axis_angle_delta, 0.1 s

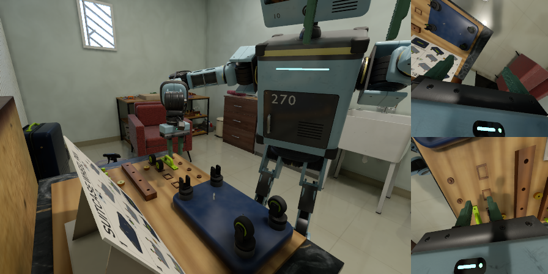R 393 -376 134, 0 0 -100, 95 -32 0, 34. L 485 117 512, 0 0 -100, 0 100 0, 110. Base. Camera 927 125 439, -79 -53 -31, -56 83 3

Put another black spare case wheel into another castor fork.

right position: -0.7 -6.0 -1.1; rotation: -0.92 0.27 -0.29 0.1
left position: 0.0 0.0 0.0
